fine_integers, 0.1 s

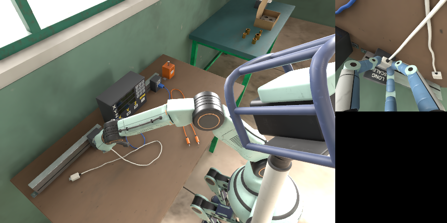R 630 299 51, 55 1 -84, 0 100 1, 11, tips 0 -31 145, 3 2 145, -6 2 147. Base. Camera 91 557 885, 35 -55 -76, -84 -55 1
62954,29894,5121,5,25616,176,1112,0,-3126,14491,252,180,14494,-602,193,14721,0,0,0

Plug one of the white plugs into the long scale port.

62810,29877,5119,12,25620,181,3890,0,-327,13089,-3085,-1830,10699,3195,-1813,10522,-8,1,1
